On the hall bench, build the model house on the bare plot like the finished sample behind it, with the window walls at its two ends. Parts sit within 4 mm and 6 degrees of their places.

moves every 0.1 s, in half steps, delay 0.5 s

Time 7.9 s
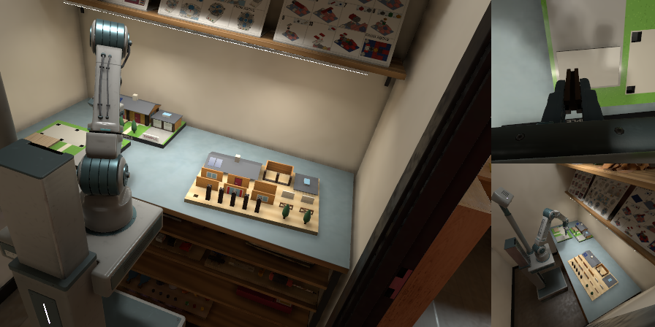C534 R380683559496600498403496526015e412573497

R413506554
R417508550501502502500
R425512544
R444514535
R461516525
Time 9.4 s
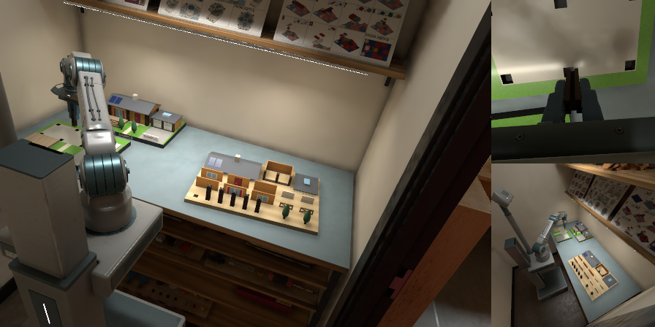C534 R337689586494600498404495528015e386607516

R507506502
R507508502
R503508500500498500500
R501508502
R501510502
R502510499
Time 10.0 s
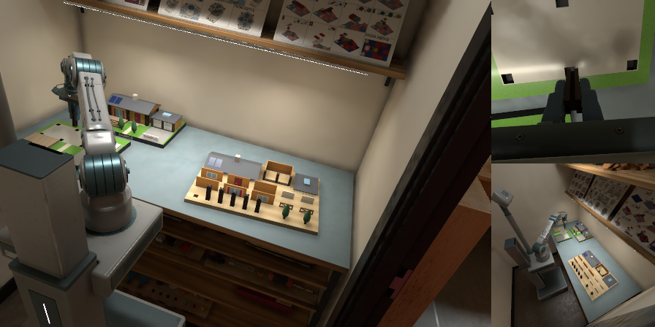C534 R337690586494600497404495528015e386608517

R502508499
R500508500
R500508500
R500506500
R502504499
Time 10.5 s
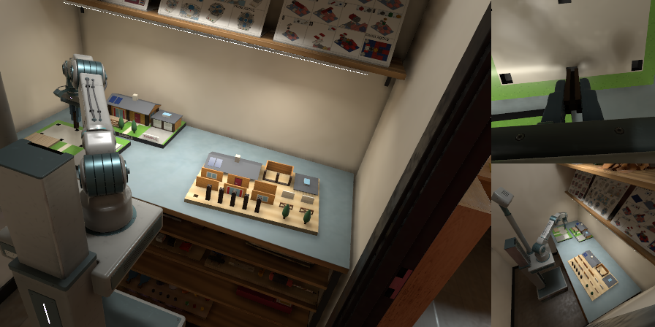C534 R338693586494600497404495527015e386610517

R503502500
hold
R502500503
R501502502500500497500
R499504498502500496500
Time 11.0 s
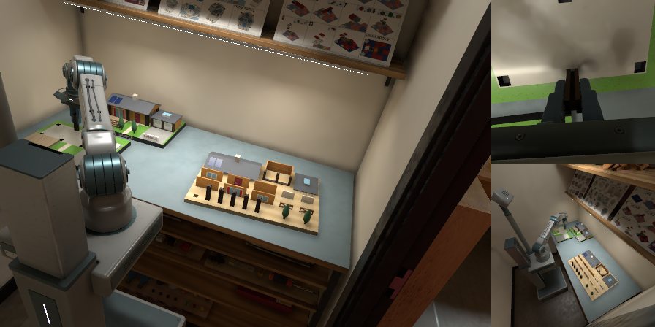C534 R338694586494600497404495527015e386610518

R498506497504500492500
R498506497506500491500
R498506497504500492500
R499506498
R499508498
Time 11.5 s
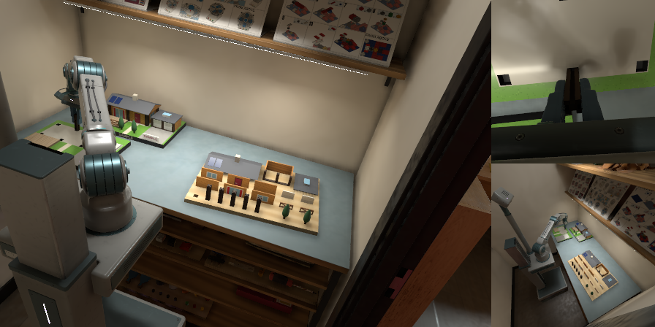C534 R338695587496600497404497527015e385611517

R499508498
R500508500
R500506500
hold
R502500499
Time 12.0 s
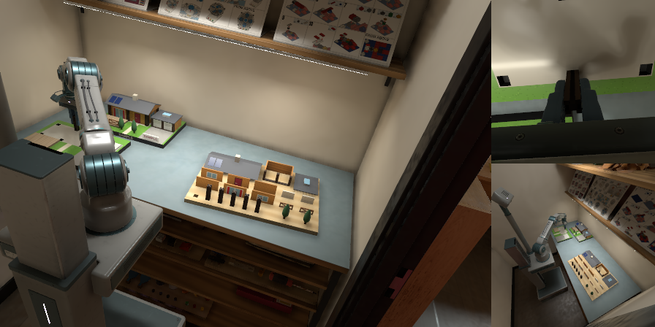C534 R338697586501600500404501527015e382611516

hold
hold
R502500499500500500517
hold
hold
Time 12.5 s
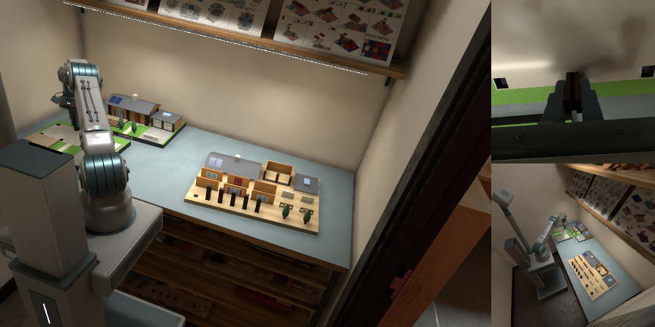C534 R338698586501600500404501527015e382612517

hold
hold
hold
R500488500
R500472500
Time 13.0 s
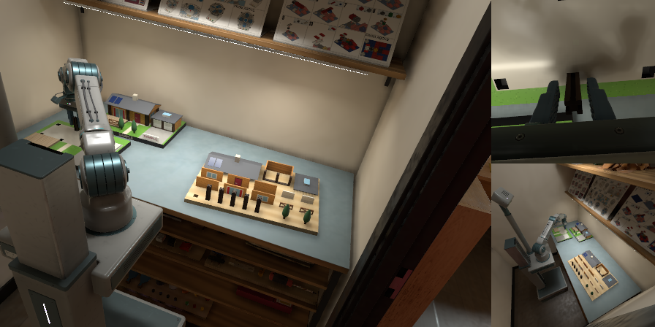C534 R338698586501600500404501527032e383612516

R500450500
R502438499
R516438491
R534448479502500499500
R560456467504500499500
R579466455506498498500
R590476450506498498500
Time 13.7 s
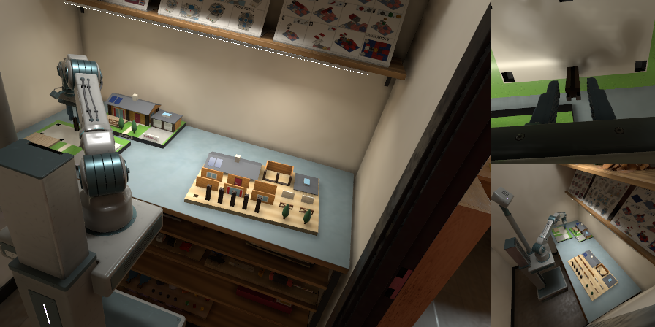C534 R338689586501600500404500527032e383608515

R590484447504500499500
R592490446504500499500
R592492446506498498500
R592494446506498498500e551446451
R592498446505498496500
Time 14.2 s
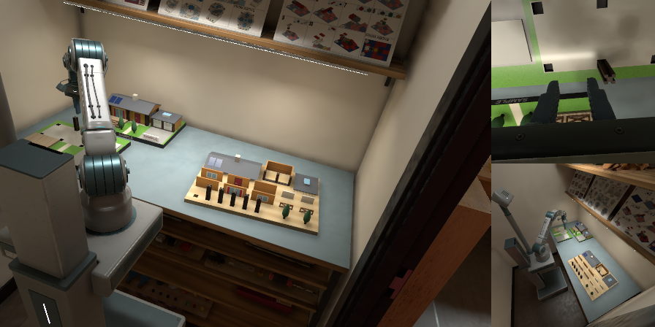C534 R354678577502600505404500526032e394586505

R593500447505500496500
R591500448504500499500
R593500447504498499500
R593502447506498498500
R590502447506500498500
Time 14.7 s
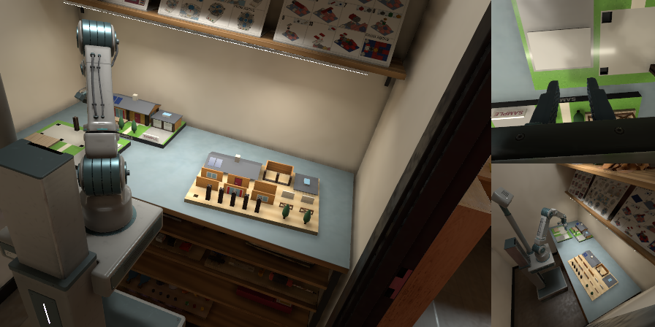C534 R379677562503599510403500525032e408569491

R590504447506500498500
R593504447506498498500
R593504447506498498500
R593504447505500496500
R593506447505500496500
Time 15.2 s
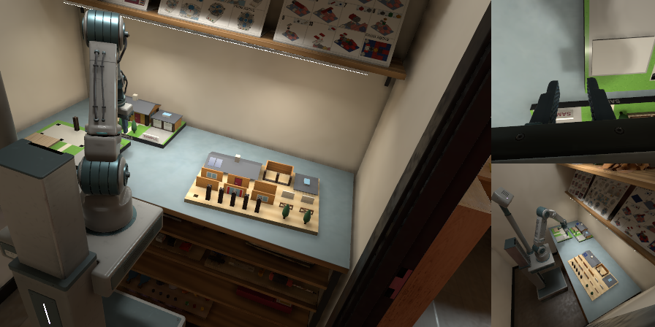C534 R403677548504599516403500524032e418560477

R591506448506498498500
R593506447506498498500
R593506447506500498500
R592506446506500498500
R592506446506498498500
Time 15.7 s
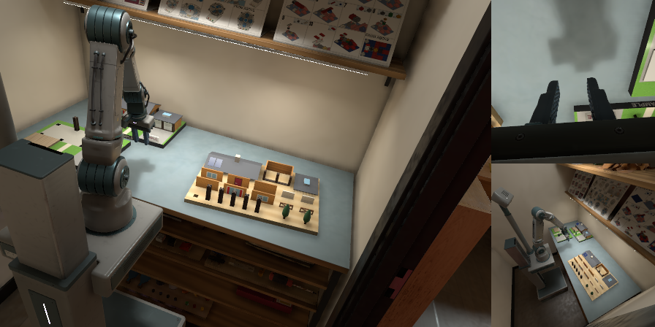C534 R428679533505598521403500523032e425555464

R593506447505498496500
R595508446505498496500
R593508444506498498500
R593508444
R592510446504498499500e539506488
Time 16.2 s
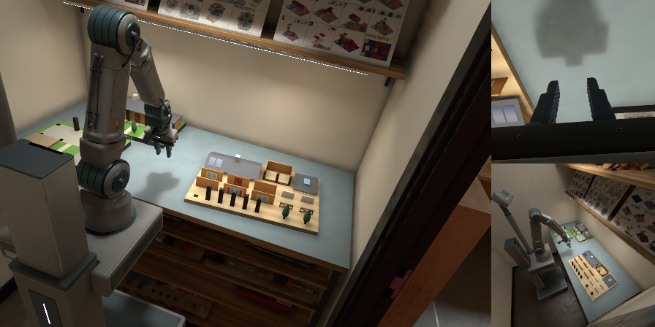C534 R453681519506596527402500522032e432554455

R589510448506498498500e542508489
R583510450505498496500
R569510458505500496500
R553510467
R537508479502498499500
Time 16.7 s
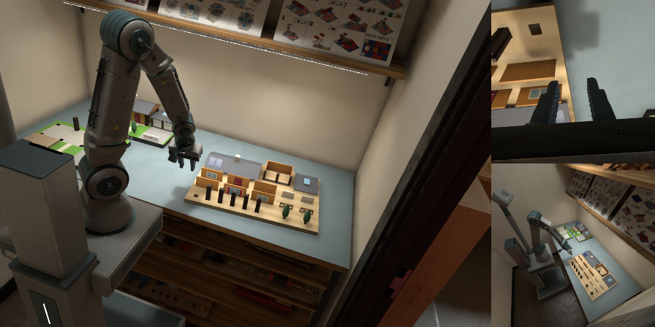C534 R477683505506594532402499521032e441554451

R522508489
R511508494
R503506498
hold
hold
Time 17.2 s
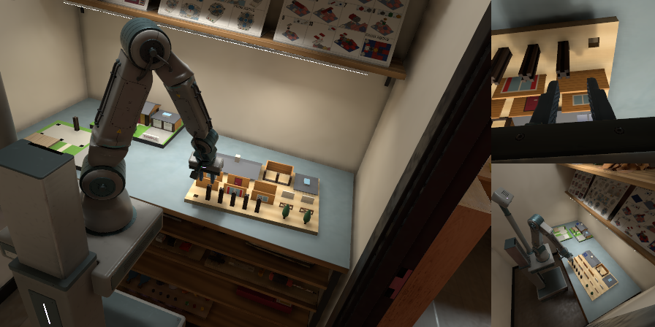C534 R494685495507593536402500520032e452557447

hold
R498512501
R497526502
R500542503
R500548503503500500500
R497542500
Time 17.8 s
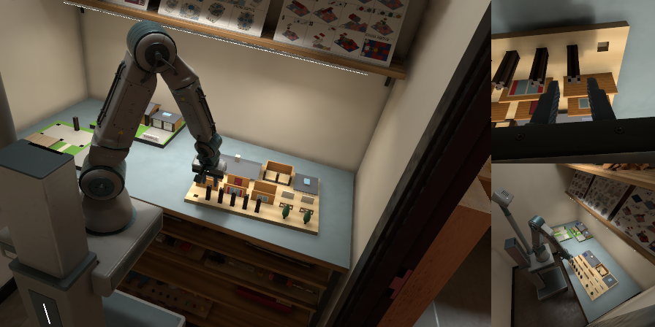C534 R495687494508593536402500519032e454557447

R499526498
R497514500
R498508501
hold
hold
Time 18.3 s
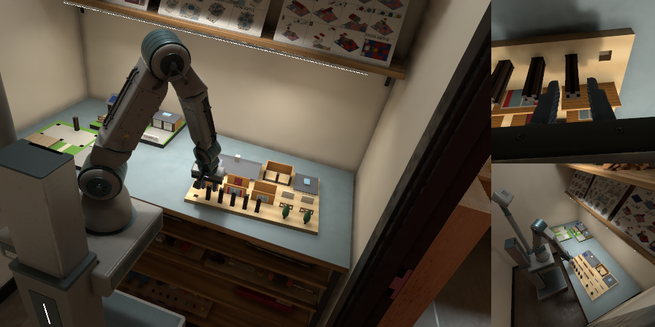C534 R495696495507593537402500519032e469563443

hold
R500500500500500500467
hold
hold
hold
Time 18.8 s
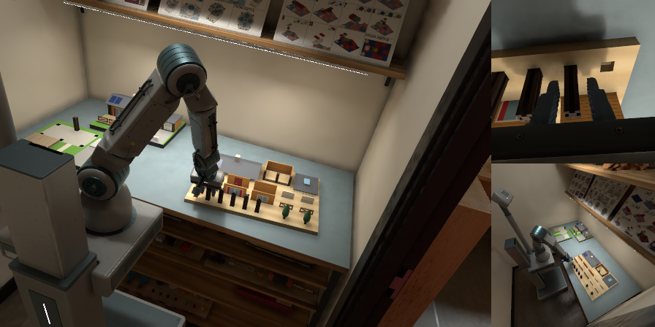C534 R495699495508592537402500519032e473566439

hold
hold
R500490500
R500480500
R494470505
R486464508
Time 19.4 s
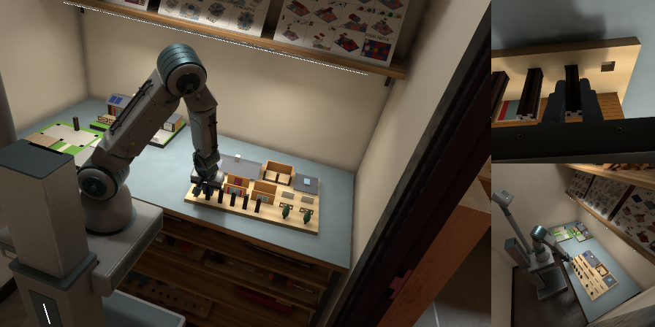C534 R495699495508593537402500519015e473566439

R460464520498502501500
R434468535
R430478540
R458490524
hold
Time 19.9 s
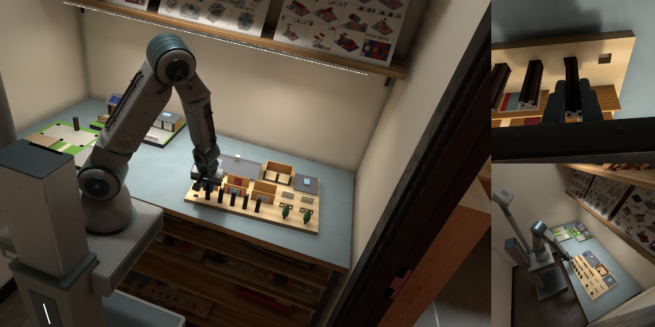C534 R494693495507592537402500519015e462561445

hold
hold
hold
R493496510
R482492523
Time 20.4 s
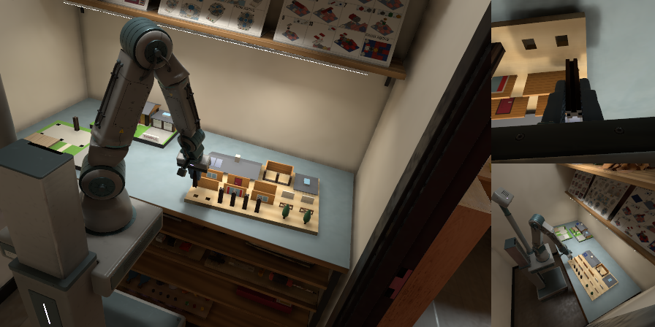C534 R481688502508593537402500520015e451557449

R465492544
R449492561
R434494572
R425494574498502501500
R423494568e456500541
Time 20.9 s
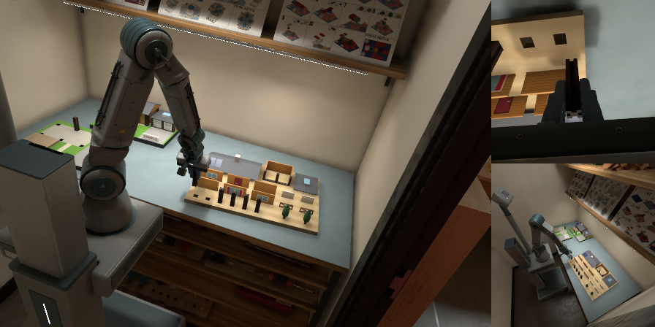C534 R480688504507593537402500520015e449556450

R421492565e457500535
R422494556
R421496552
R418498547501500502500
R412496546e444506522
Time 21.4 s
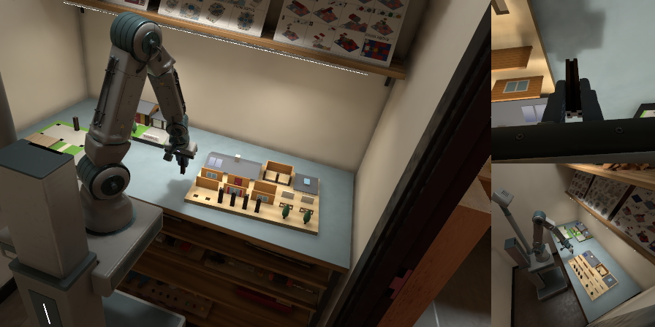C534 R463686522507593536402499521015e440556461

R409496546501502502500e443506521
R407496543e434508519
R404496542e429510516
R399496542e426514515
R397498540
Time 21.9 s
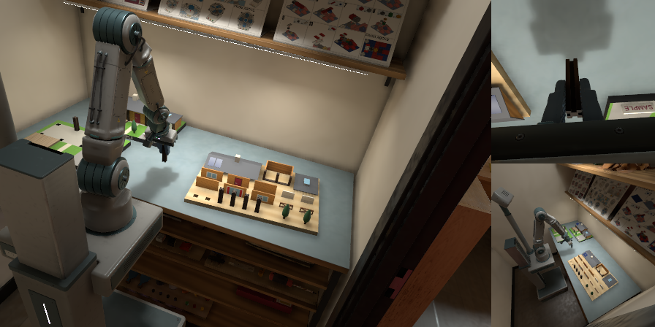C534 R442685535507593536402499521015e426557469

R395498537498500501500
R395498537500502503500
R395496537
R398498537
R397498536
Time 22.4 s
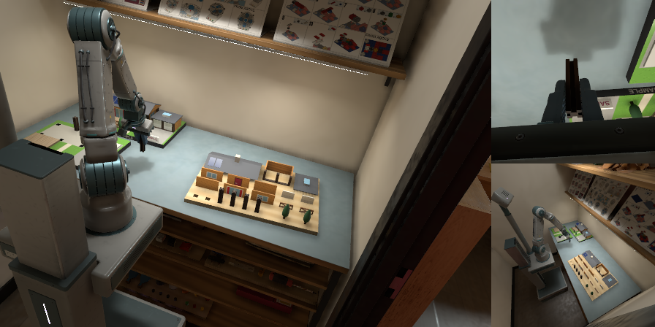C534 R416684547507593536403498523015e407560473

R398498537500502503500
R398498537
R399500539
R399500539
R399500542
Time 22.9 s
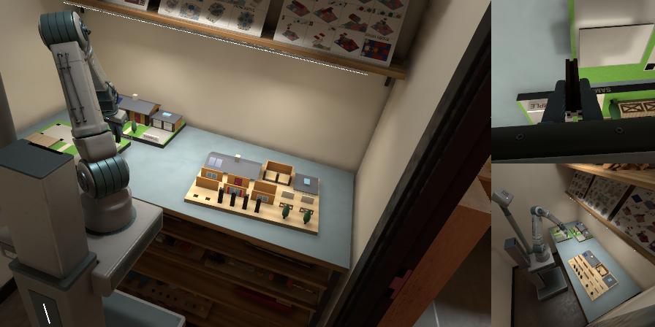C534 R388684557506593535403498524015e388566475

R400502543500502503500
R400502543
R401502545
R403504544
R402506546500500503500
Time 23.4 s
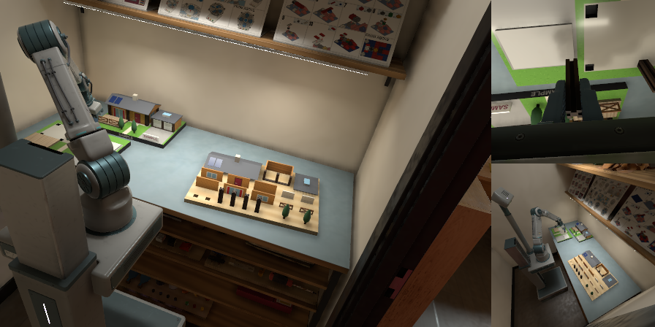C534 R361683567506594535403497525015e373577479

R403506548
R409508546
R419510541501500502500
R435512534
R452516526
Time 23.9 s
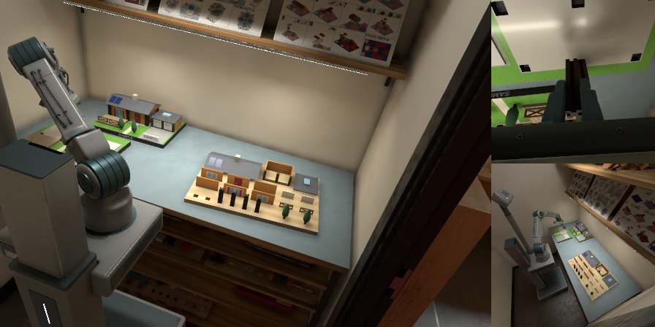C534 R334684579506594534404496527015e361593486

R471518515
R489520506
R498514501
R500506500498502501500
R500502500
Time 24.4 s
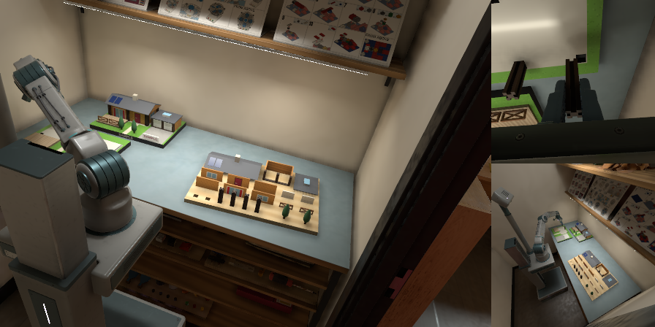C534 R314687590505594534404496527015e356614497

R502500499500500500500
hold
hold
R501500502
R501502504
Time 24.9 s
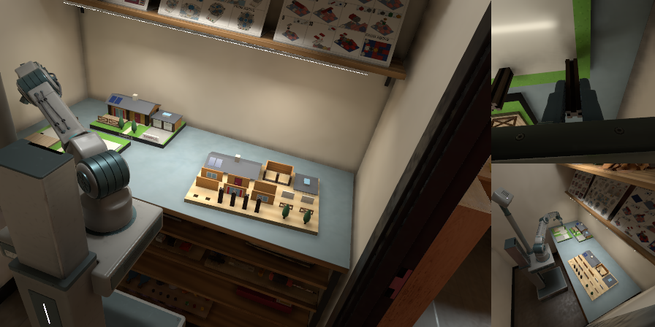C534 R313690591505594533404495528015e355617498

R502502506
R503502508498500501500
R504502509
R504502509
R503502508
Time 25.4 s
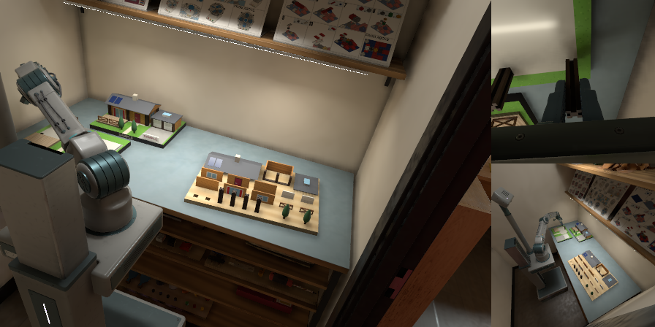C534 R313690591505594533404495527015e355617498

R502504506
R502506503
R501508502
R500508500
R500508500
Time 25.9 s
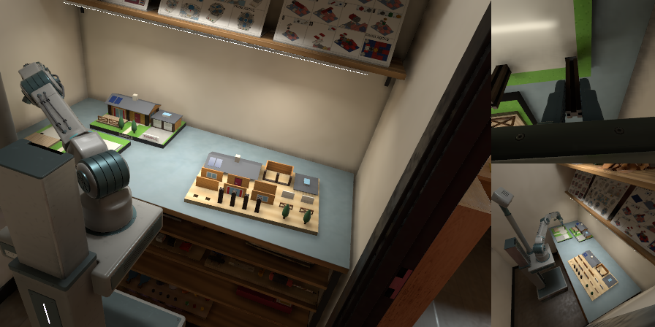C534 R314691593505594533404495528015e357620501

R502506499
R502504499
R503500500
hold
R503500500
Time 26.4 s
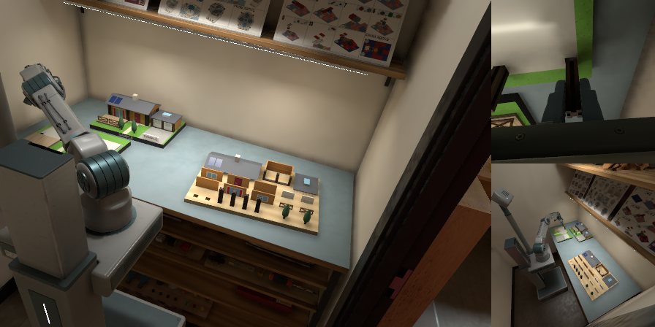C534 R314693594505594533404495528015e357621501

R500502500502500499500
R499504498504500495500
R496506498504500492500
R495506496506502491500
R498506497
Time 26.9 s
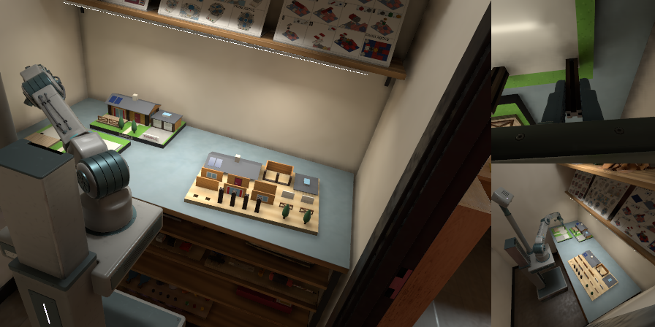C534 R314694594505594533404495528015e357621501

R499508498500500497500
R500508500
R500508500
R500504500
R502504499
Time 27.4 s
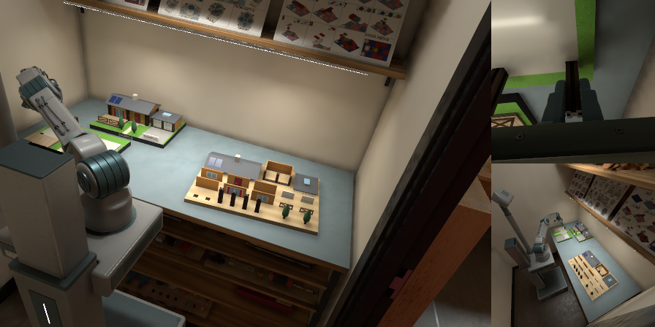C534 R314695593511592537404500528015e354624500

hold
hold
R500500500500500500518
hold
hold
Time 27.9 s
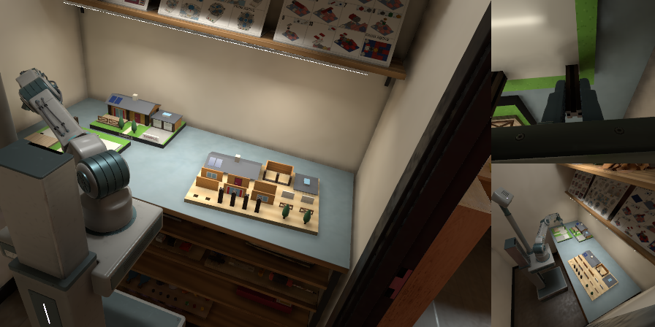C534 R314697593511593536404500528015e354625500

hold
hold
hold
hold
hold
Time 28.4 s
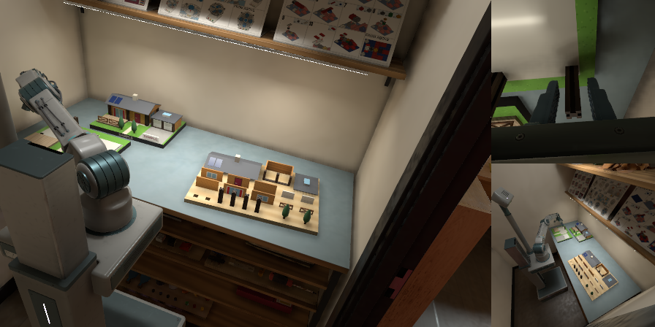C534 R314697593511593536404500528033e354625500

hold
R500486500
R500470500
R500450500
R503440498
R520440490498500501500
R543446477e505420464
R569456465497498500500
R586468455496498501500
R598478451493500500500
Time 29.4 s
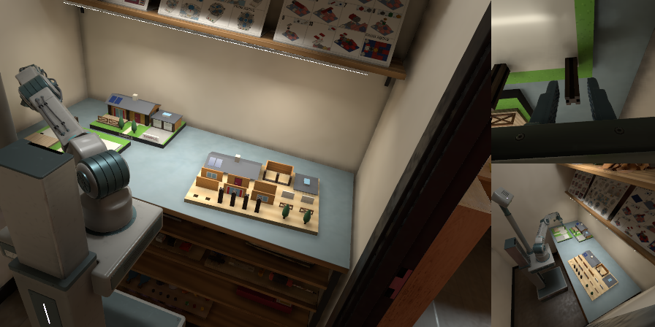C534 R314689593511593536404500528033e355621500

R601486448493500500500
R600492450494500499500
R599494448494500499500
R601496448493500500500
R601496448493498500500
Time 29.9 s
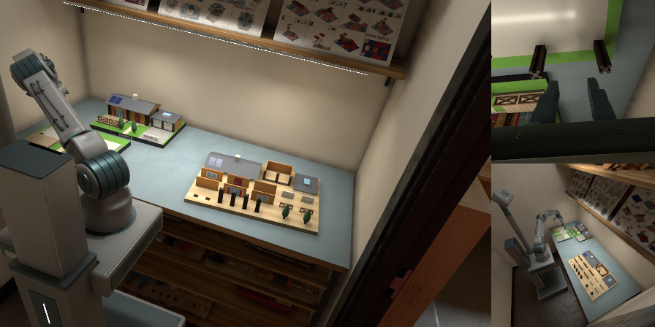C534 R329678585509594534404500527033e361596488

R600498450
R600500450494500499500e549456475
R599502448493500500500e552460479
R600502450493500500500e556462481
R600502450494500502500e557464482
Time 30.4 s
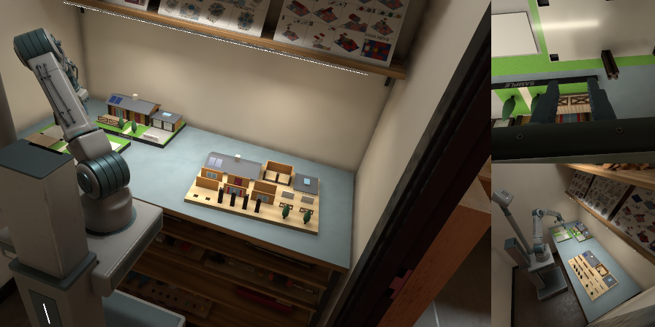C534 R356676571508596529403500526033e374577480

R600502450494500502500
R600504450493498500500
R600504450494498499500
R599504448494500499500
R599504448493500500500
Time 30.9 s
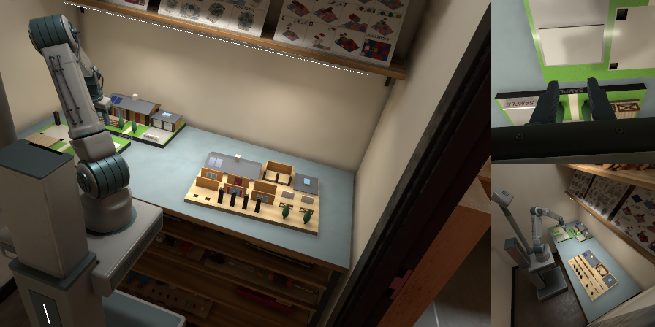C534 R383677557507597524403501525033e389566474

R600506450493498500500
R600506450494498502500
R599506448496500501500
R600506447494500499500
R600508450493500500500
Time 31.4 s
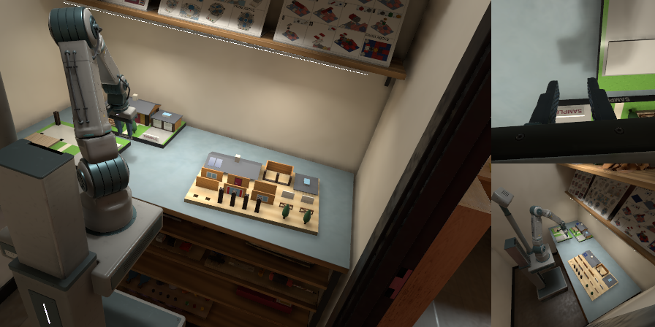C534 R410678543505598519403501524033e405559470

R600508450493500500500
R600506450493498500500e528500501
R599506448
R599508448494498499500
R601508448493500500500
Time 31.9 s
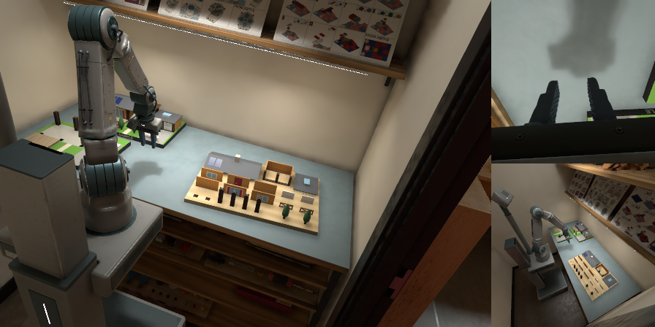C534 R436680529504599514403501522033e418556466

R600508450493500500500
R599508448494498499500
R599508448494498499500
R599510448494500502500
R595510450494500502500e547520532
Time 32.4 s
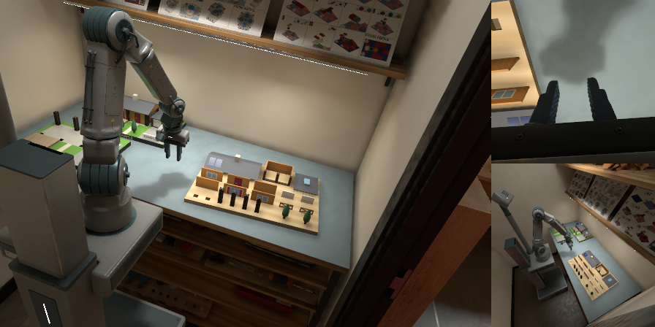C534 R463682515503600509402501521033e427556467

R589510452494498499500
R575510461494498499500
R563510467
R543510477497500500500
R526508485
